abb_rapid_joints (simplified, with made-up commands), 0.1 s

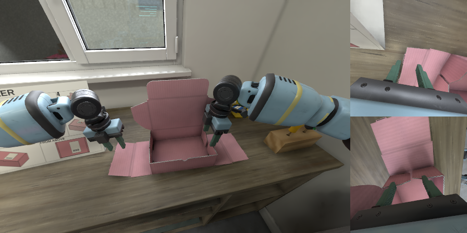R joints 127 31 -90 92 94 -87 -38, 559 -126 81, 2 7 -100, -99 -16 -3, 69. L joints 120 53 -86 107 91 -86 -116, 516 250 51, 2 -11 -99, 19 -98 11, 40. Torso joints 291. Base. Camera 232 4 443, 78 3 -63, 3 -100 0
T_ROB_R: MoveAbsJ [127.0,30.8,-90.2,92.0,93.6,-87.0,-38.1], v10, fine, tool0;
T_ROB_R: g_MoveTo 68.6;
T_ROB_L: MoveAbsJ [120.4,53.1,-86.4,106.7,90.5,-85.6,-115.7], v10, fine, tool0;
T_ROB_L: g_MoveTo 40.4;
Set_torso [291.3];
Set_base [0.0,0.0,0.0];

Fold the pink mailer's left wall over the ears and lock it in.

T_ROB_R: MoveAbsJ [125.4,30.7,-91.5,92.0,92.9,-86.2,-38.4], v150, fine, tool0;
T_ROB_R: g_MoveTo 70.1;
T_ROB_L: MoveAbsJ [117.7,52.9,-87.1,106.3,88.2,-83.3,-115.9], v200, fine, tool0;
Set_base [-0.1,0.0,0.0];
